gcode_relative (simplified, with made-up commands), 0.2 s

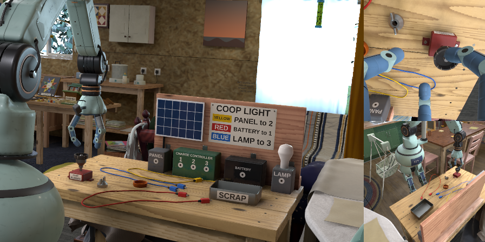R 459 154 128, 0 -1 -100, 31 95 -1, 60, tips 0 -38 146, 33 19 146, -33 19 147. Base. Camera -693 -761 431, 88 45 -15, 47 -88 6

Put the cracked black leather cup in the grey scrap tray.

G91 G1 X2.5 Y24.0 Z-2.3 A0.3 B0.2 C-5.9 S59.5
